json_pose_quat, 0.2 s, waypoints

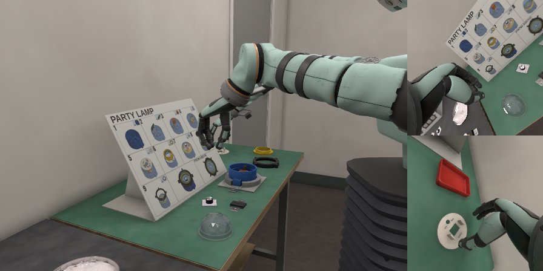R 585 -489 64, 6 -16 -99, 95 32 1, 58, tips 13 4 105, 18 75 105, 3 75 105. L 595 186 217, 0 0 -100, -91 41 0, 7, tips 12 -29 104, 18 -49 105, 4 -49 106. Camera 582 876 401, 5 -97 -23, -100 -5 -1
{"right": {"position": [0.585, -0.489, 0.064], "rotation": [0.072, 0.581, 0.809, -0.048], "gripper": 0.058, "thumb": [0.013, 0.004, 0.105], "index": [0.018, 0.075, 0.105], "middle": [0.003, 0.075, 0.105]}, "left": {"position": [0.595, 0.186, 0.217], "rotation": [0.000, -0.541, 0.841, 0.002], "gripper": 0.007, "thumb": [0.012, -0.029, 0.104], "index": [0.018, -0.049, 0.105], "middle": [0.004, -0.049, 0.106]}}

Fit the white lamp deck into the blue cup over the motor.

{"right": {"position": [0.586, -0.487, 0.064]}, "left": {"thumb": [0.013, -0.029, 0.104], "index": [0.018, -0.050, 0.105]}}
